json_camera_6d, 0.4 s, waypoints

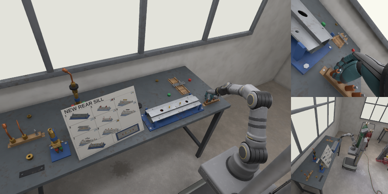R 468 20 1376, -6 73 68, -47 -62 63, 7, tips 13 28 104, 20 48 105, 5 47 105. Base. Camera 960, 7 -74 -67
{"arm": {"position": [0.468, 0.020, 1.376], "rotation": [-0.880, 0.278, -0.385, -0.471, -0.620, 0.628], "gripper": 0.007, "thumb": [0.013, 0.028, 0.104], "index": [0.020, 0.048, 0.105], "middle": [0.005, 0.047, 0.105]}, "base": [0.000, 0.000, 0.000]}

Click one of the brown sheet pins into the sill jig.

{"arm": {"position": [0.468, 0.020, 1.376], "rotation": [-0.880, 0.278, -0.385, -0.471, -0.620, 0.628], "gripper": 0.000, "thumb": [0.014, 0.039, 0.101], "index": [0.019, 0.044, 0.104], "middle": [0.005, 0.042, 0.103]}, "base": [0.000, 0.000, 0.000]}
